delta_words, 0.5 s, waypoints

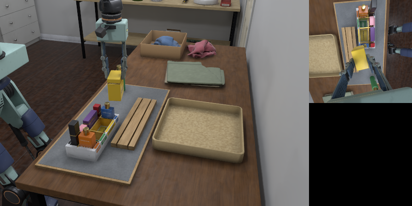R -133 413 909, 0 100 0, -100 0 5, 44. Camera 1420, 1 51 86, 100 -2 0

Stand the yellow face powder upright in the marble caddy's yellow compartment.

R left 49 down 45 near 79 cw 11 close 5
